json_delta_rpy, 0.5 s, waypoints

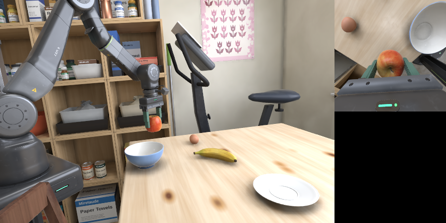R 165 490 127, 0 0 -100, 0 -100 0, 71. Camera 756 -169 338, -60 78 -18, 80 60 -8

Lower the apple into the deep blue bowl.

{"arm": {"position": {"x": 64.0, "y": -129.2, "z": 7.6}, "rotation": {"roll": -0.3, "pitch": -0.1, "yaw": 0.0}, "grip": 0.61}}
